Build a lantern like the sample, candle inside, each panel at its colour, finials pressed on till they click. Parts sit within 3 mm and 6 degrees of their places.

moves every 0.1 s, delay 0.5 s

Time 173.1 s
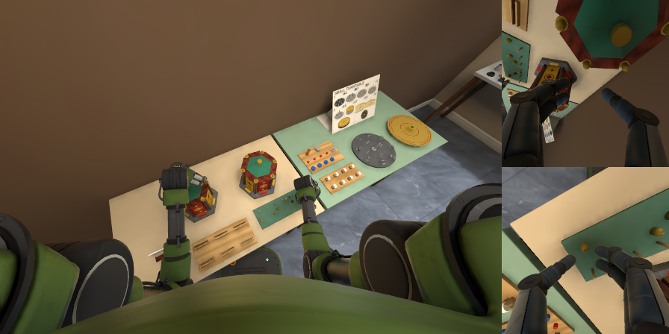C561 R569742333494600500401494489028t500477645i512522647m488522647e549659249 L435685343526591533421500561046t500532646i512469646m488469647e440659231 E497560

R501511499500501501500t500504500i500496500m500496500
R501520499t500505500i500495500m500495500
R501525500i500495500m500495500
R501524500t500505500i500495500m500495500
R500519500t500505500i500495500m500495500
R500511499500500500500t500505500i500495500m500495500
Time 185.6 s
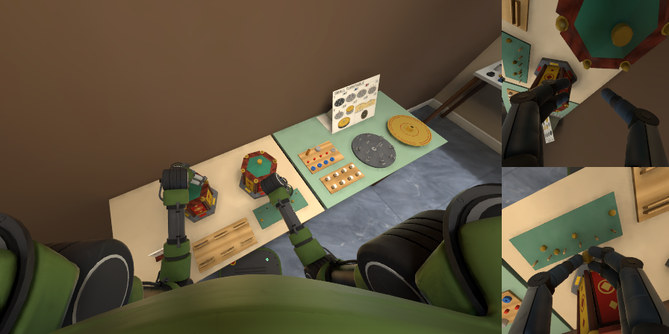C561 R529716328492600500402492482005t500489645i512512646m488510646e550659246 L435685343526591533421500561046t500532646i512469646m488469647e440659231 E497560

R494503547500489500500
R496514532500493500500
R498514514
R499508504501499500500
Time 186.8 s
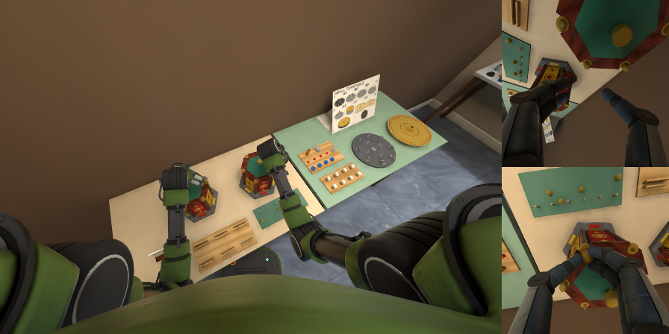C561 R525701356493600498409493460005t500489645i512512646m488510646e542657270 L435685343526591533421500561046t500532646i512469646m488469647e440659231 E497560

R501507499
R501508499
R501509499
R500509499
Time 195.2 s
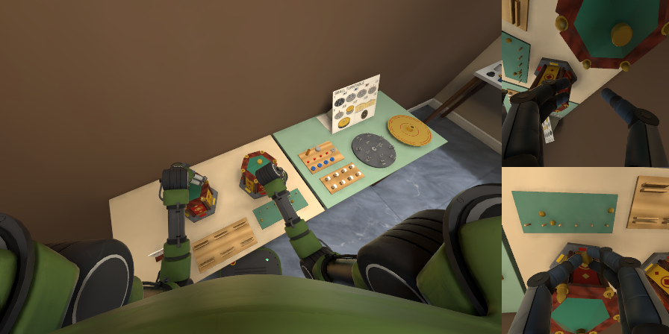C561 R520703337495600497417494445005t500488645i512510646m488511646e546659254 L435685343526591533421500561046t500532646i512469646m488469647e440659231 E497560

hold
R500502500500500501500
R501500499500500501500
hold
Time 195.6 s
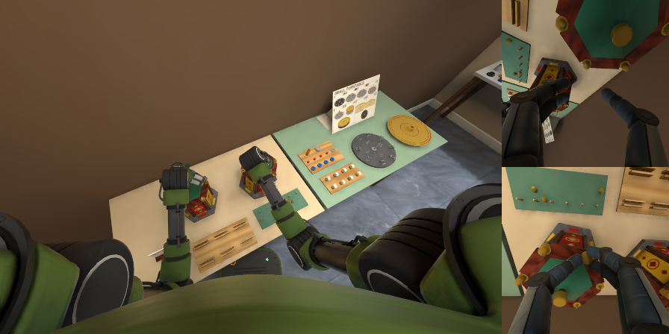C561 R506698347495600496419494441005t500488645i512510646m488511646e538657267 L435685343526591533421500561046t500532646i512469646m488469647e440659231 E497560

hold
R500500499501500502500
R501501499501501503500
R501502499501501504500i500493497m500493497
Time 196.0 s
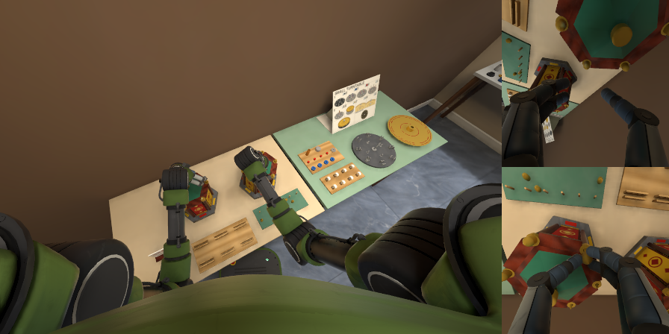C561 R503701349495600496420494441005t500488645i512510646m488511646e537657268 L435684343526591533421500561046t500532646i512469646m488469647e440659231 E497560

R501503499501501504500
R501505499
R501507499
R500508499
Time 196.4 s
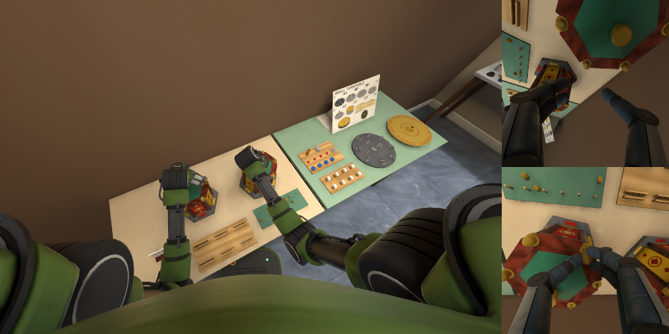C561 R503701349494600497420493441005t500488645i512510646m488511646e538657267 L435685343526591533421500561046t500532646i512469646m488469647e440659231 E497560

R500508499
R500508499
R501508499
hold
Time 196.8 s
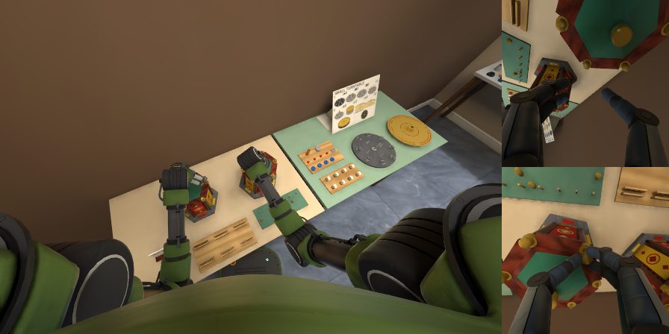C561 R503703349490599498420490441005t500488645i512510646m488510646e539657266 L435685343526591533421500561046t500532646i512469646m488469647e440659231 E497560

hold
R500500499
hold
hold
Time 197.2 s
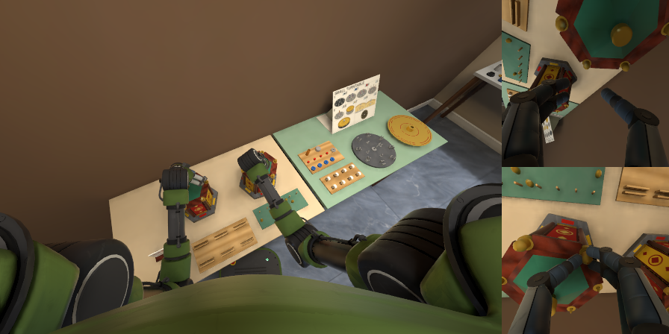C561 R503705349490599498420490441005t500488645i512510646m488510646e539657266 L435685343526591533421500561046t500532646i512469646m488469647e440659231 E497560

R500500499t500504499i500497499m500496499
Rt500501500i500499500m500499500
R501501499t500499500i500502500m500502500
R501500499t500497500i500503500m500503500
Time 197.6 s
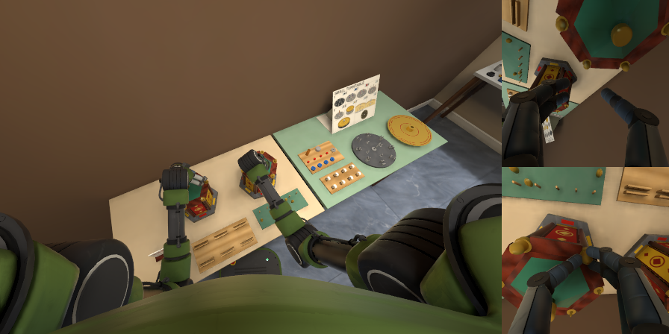C561 R503707349490599498420490441005t500488645i512510646m488510646e539657266 L435685343526591533421500561046t500532646i512469646m488469647e440659231 E497560

R501495499500500497500t500496500i500504500m500504500
R500489500499499494500t500504498i500497499m500497499
R500486500499499494500t500516494i500488496m500488496
R500487500t500525488i500481492m500480492
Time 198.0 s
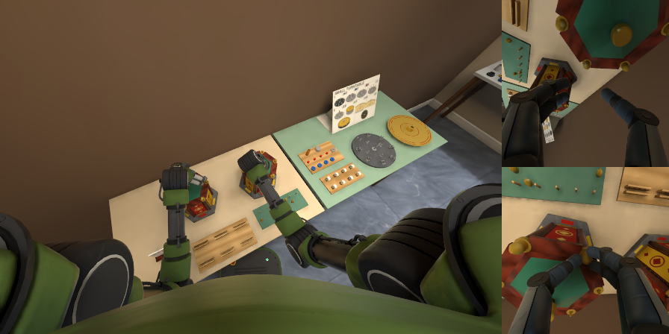C561 R503707349490599498420490441007t500487646i512510646m488511647e539657266 L435685343526591533421500561046t500532646i512469646m488469647e440659231 E497560

Rt500498502i500500501m500500501
R501497499t500496502i500502501m500501501
R501502499t500497502i500501501m500501501
R501506499t500500503i500499502m500499502
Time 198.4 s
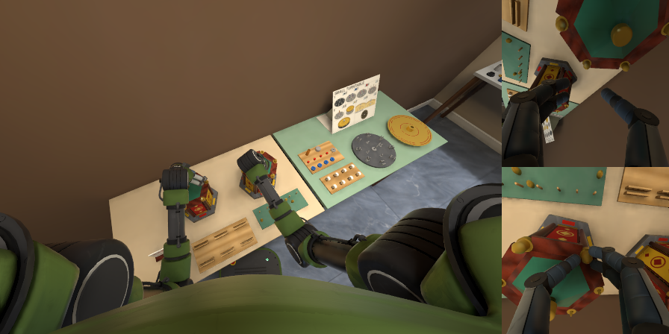C561 R503705349493600497420493441008t500487645i512512646m488512646e537657267 L435685343526591533421500561046t500532646i512469646m488469647e440659231 E497560

R501510499
R500512499t500501502i500498501m500498501
R501515499t500503498i500498499m500498499
R501516499i500499499
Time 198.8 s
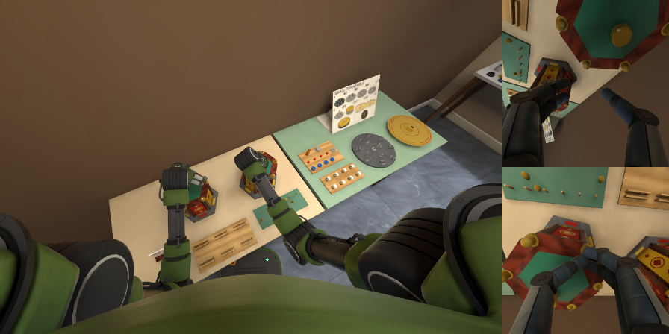C561 R503703349495600497420494441000t500493643i512506645m488506645e537657268 L435685343526591533421500561046t500532646i512469646m488469647e440659231 E497560

R501516500
hold
R502515500
hold
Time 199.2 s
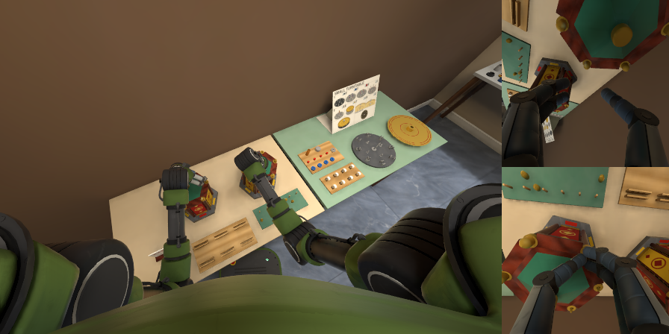C560 R503704350495600497420494441000t500493646i512505646m488505646e537657269 L435685343526591533421500561046t500532646i512469646m488469647e440659232 E497560

hold
R502506500t500501500i500501502m500500501
R502495499t500494501i500507503m500507502
R502478495t500487501i500515502m500514502
R503463488t500485501i500517502m500516502
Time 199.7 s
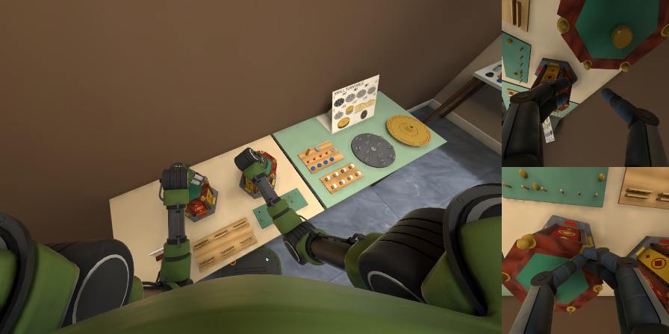C560 R503704351495600497420494441000t500493644i512505644m488505644e537657270 L435685344526591534421500561046t500532646i512469646m488469647e440659233 E497560

R506462470m500512501
R510476452
R512500442t500498500i500502500
R512520443
R511537450
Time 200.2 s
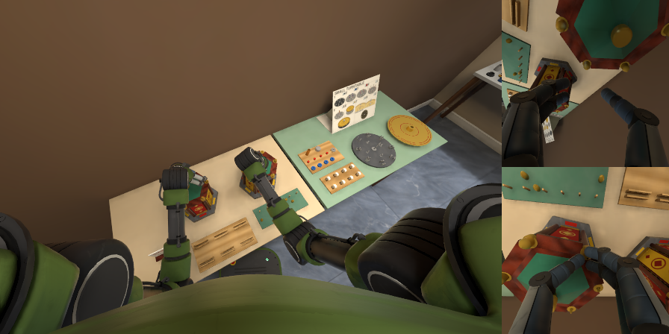C561 R504699348495600496420494441016t500482645i512516646m488516646e537657266 L435685343526591533421501561046t500532646i512469646m488469647e440659230 E497560

R509548458499501501500
R508554464
R507558468
R506559470
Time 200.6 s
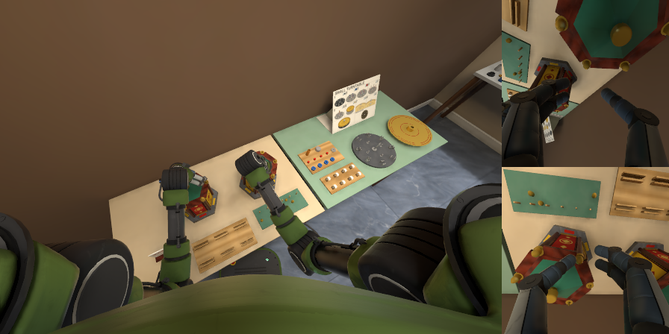C561 R507696333495600497420495441028t500477645i512522647m488522647e544659256 L435684343526591533421500561046t500532646i512469646m488469647e440659231 E497560

R505560473
R505560476
R504558479
R503549485
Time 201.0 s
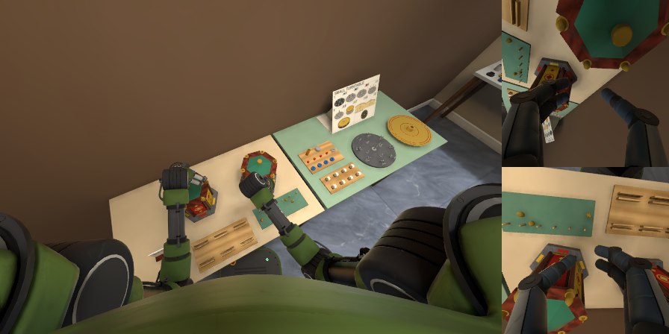C561 R509712320495600496419494441028t500477645i512522647m488522647e552659244 L435685343526591533421500561046t500532646i512469646m488469647e440659231 E497560

R502536491
R501521496500500501500
hold
hold
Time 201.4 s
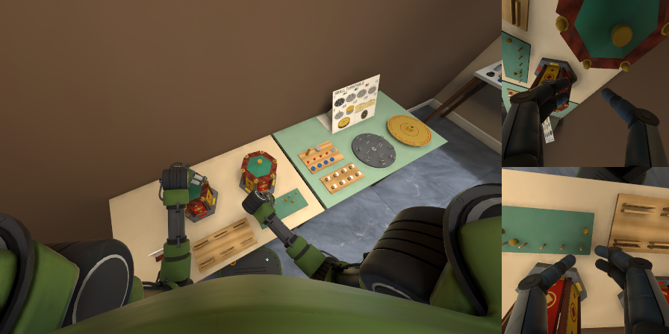C561 R510730313495600496419494441028t500477645i512522647m488522647e556659241 L435684343526591533421500561046t500532646i512469646m488469647e440659232 E497560

hold
hold
R500505499
R501512500
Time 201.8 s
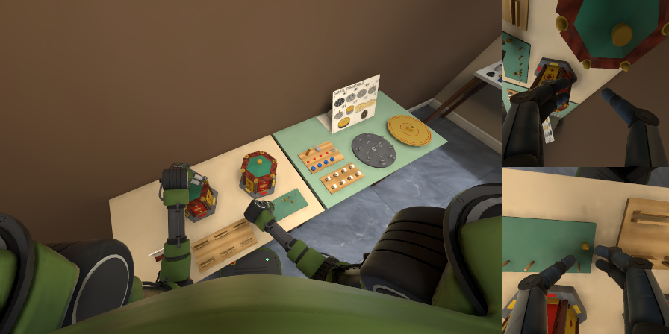C561 R511742310494600496419493441028t500477645i512522647m488522647e556659241 L435685343526591533421500561046t500532646i512469646m488469647e440659231 E497560

R501520500500499500500
R501525500t500504500i500496500m500495500
R500524499t500505500i500495500m500494500
R500519499i500495500m500494500
R500511499t500505500i500495500m500494500
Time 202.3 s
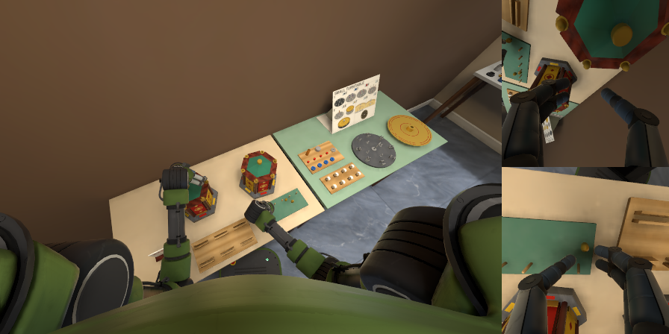C561 R511743310494600496419493441028t500477645i512522647m488522647e556659242 L435685343526591533421500561046t500532646i512469646m488469647e440659231 E497560

R500505499t500505500i500495500m500494500
Rt500505500i500495500m500494500
Rt500505500i500495500m500494500
Rt500505500i500495500m500494500
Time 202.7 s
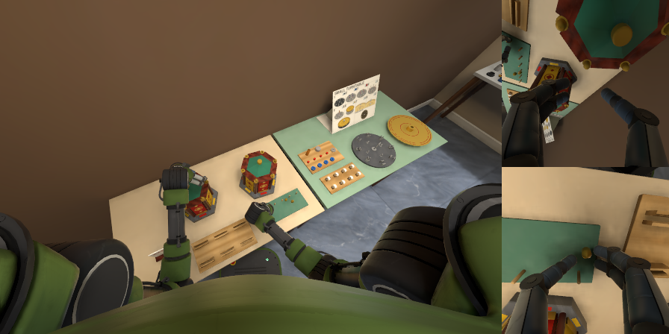C561 R511751310494600496420493441020t500481645i512518647m488518647e554659244 L435685343526591533421500561046t500532646i512469646m488469647e440659231 E497560

Rt500506500i500494500m500494500
Rt500502499i500499499m500498499
Rt500506497i500497498m500497498
Rt500509496i500495497m500495497
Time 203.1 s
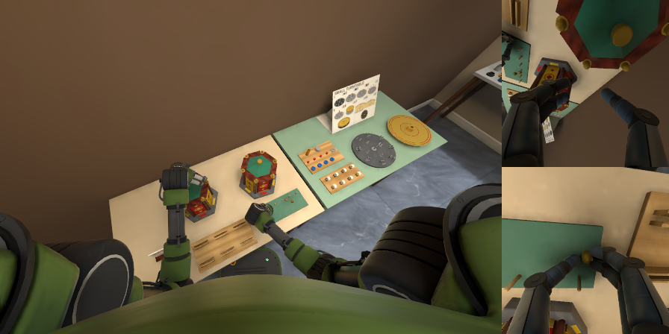C561 R511752310494600496420493441011t500484646i512513647m488511647e553659244 L435685343526591533421500561046t500532646i512469646m488469647e440659231 E497560

R500500498t500511496i500494498m500494497
R500491498t500509497i500494498
R500480499
R500465501i500492497
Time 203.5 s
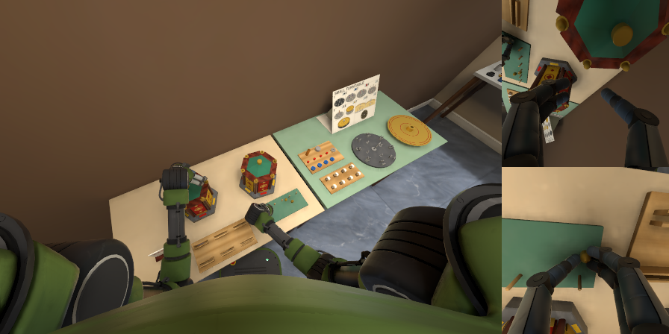C561 R511752310495600496420493441008t500485646i512511647m488508647e553659244 L435685343526591533421500561046t500532646i512469646m488469647e440659231 E497560

R501453505
R501445514
R502441524
R502440534
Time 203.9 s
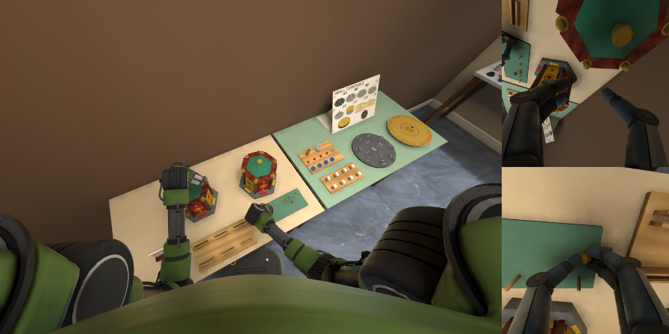C561 R511750310494600496420493441005t500487645i512511647m488507646e554659243 L435685343526591533421500561046t500532646i512469646m488469647e440659231 E497560

R503441539
R504443542
R504445544
R504447546
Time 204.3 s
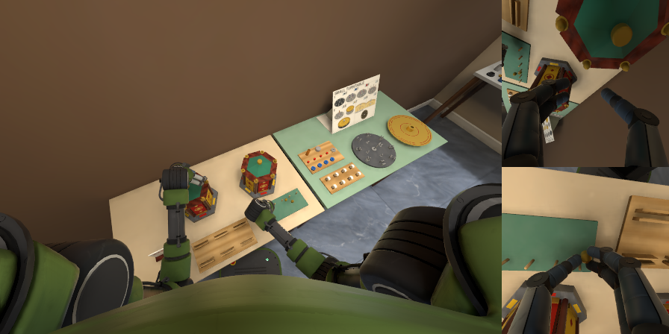C561 R511734314494600496420493441005t500487645i512511647m488507646e555659241 L435684343526591533421500561046t500532646i512469646m488469647e440659232 E497560

R504450549
R504454553
R503459557
R503464560
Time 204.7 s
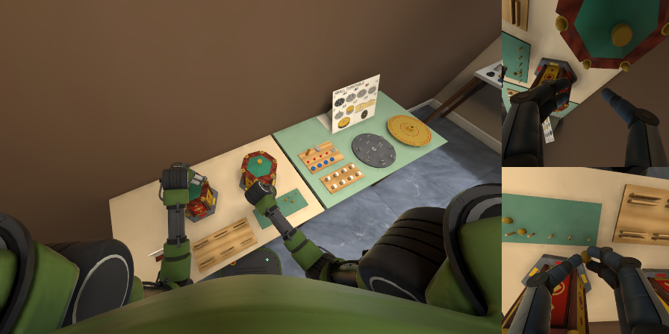C561 R512715327494600496420492441005t500487645i512511647m488507646e550659247 L435685343526591533421500561046t500532646i512469646m488469647e440659231 E497560

R502468562
R501473565
R500479566
R499489568
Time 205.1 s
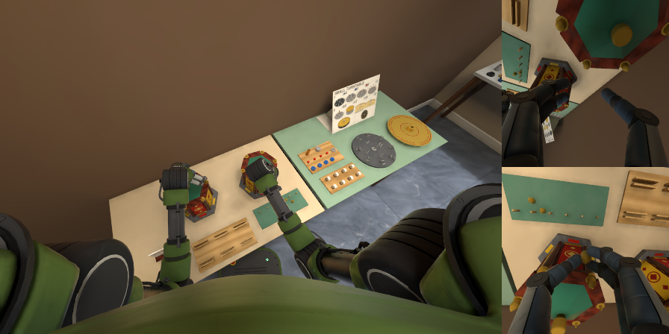C561 R514699345494600496420492441005t500487645i512511647m488507646e542658261 L435685343526591533421500561046t500532646i512469646m488469647e440659231 E497560

R499500567
R497515563
R497527556
R497532539
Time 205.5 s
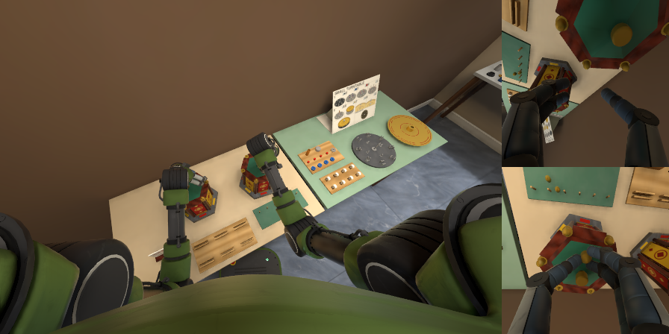C561 R514691363494600495420492441005t500487645i512511647m488507646e536653280 L435685343526591533421500561046t500532646i512469646m488469647e440659231 E497560

R498530524
R499520509
R500510502
hold
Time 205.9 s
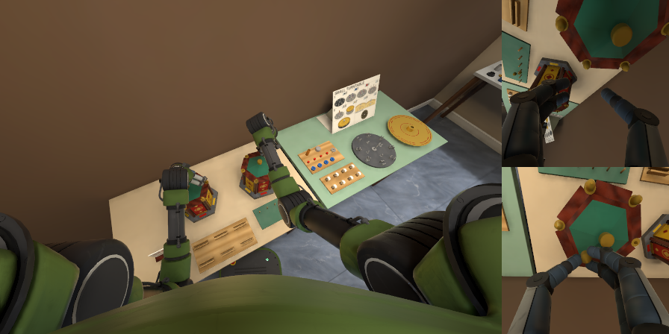C561 R514692385494600495420492441005t500487645i512511647m488507646e531643298 L435685343526591533421500561046t500532646i512469646m488469647e440659230 E497560

hold
R500500499501500500500
hold
hold
